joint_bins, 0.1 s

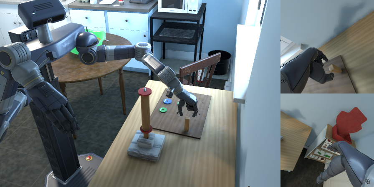R joints 53 100 -31 79 71 -115 18, 485 -340 428, 0 0 -100, 100 0 0, 96, tips 15 -12 123, 21 106 124, 4 106 125, -13 107 122, -28 104 102. L joints 35 87 -88 68 56 -69 58, 669 246 120, 0 0 -100, -94 -34 0, 28, tips 15 -17 124, 15 -77 125, 6 -43 74, -10 -40 66, -21 -39 60. Torso joints 541. Base. Camera 1034 -708 933, -46 69 -56, 84 54 -4

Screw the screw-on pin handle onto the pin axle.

128 128 128 128 128 128 128 255 128 128 128 128 128 128 128 128 128 128 128 128 128 128 128 128 124 126 127 125 131 129 58 128 127 128 128 129 128 128 128 128 128 128 128 128 128 128 128 128 128 128
